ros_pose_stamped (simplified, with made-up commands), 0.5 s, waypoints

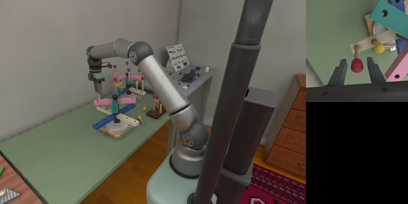R 666 -56 211, 0 1 -100, -97 26 1, 40. Base. Camera -98 526 618, 48 -75 -46, -83 -55 4
pose: {position: {x: 0.6662, y: -0.0559, z: 0.2110}, orientation: {x: -0.608, y: 0.794, z: 0.005, w: 0.002}}
gripper: {position: 0.0400}
base: {forward: 0.0000, left: 0.0000, turn_left: 0.000}

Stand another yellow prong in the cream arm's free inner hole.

pose: {position: {x: 0.6523, y: -0.1044, z: 0.2416}, orientation: {x: -0.647, y: 0.761, z: -0.033, w: -0.023}}
base: {forward: 0.0000, left: 0.0001, turn_left: 0.000}
